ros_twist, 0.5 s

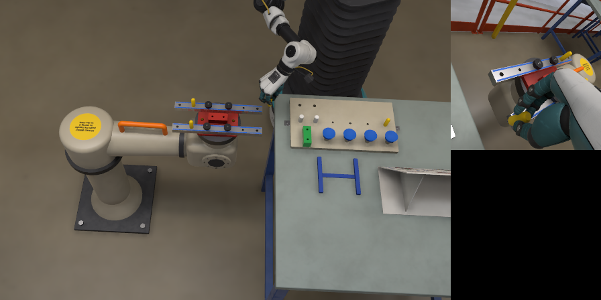R 381 -533 966, 1 0 -100, 29 -96 0, 7, tips 15 34 124, 24 54 125, 6 57 125, -10 42 56, -22 42 51. Base. Camera 1327 -1050 2524, -44 16 -88, 30 95 2

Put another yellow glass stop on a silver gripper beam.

twist: {linear: {x: -0.069, y: -0.160, z: -0.025}, angular: {x: 0.01, y: -0.01, z: -0.95}}
gripper: {position: 0.000}
thumb: {thumb_x: 0.000, thumb_y: 0.000, thumb_z: 0.000}
index: {index_x: 0.000, index_y: 0.000, index_z: 0.000}
middle: {middle_x: 0.000, middle_y: 0.000, middle_z: 0.000}
ring: {ring_x: 0.000, ring_y: 0.000, ring_z: 0.000}
little: {little_x: 0.000, little_y: 0.000, little_z: 0.000}
cmd_vel: {linear: {x: 0.000, y: 0.000}, angular: {z: 0.000}}
